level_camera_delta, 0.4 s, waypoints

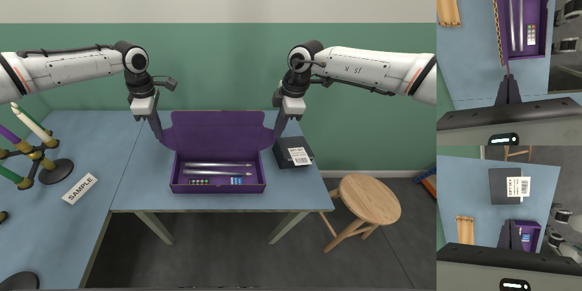R 202 441 421, 0 100 0, -7 0 -100, 2. L -204 441 420, 0 100 0, 7 0 -100, 2. Base. Head 0 50. Camera 1363, 0 77 64, 100 0 0

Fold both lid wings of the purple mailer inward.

R492500479500549500498 L508500479500451500498 B500500500 E501500
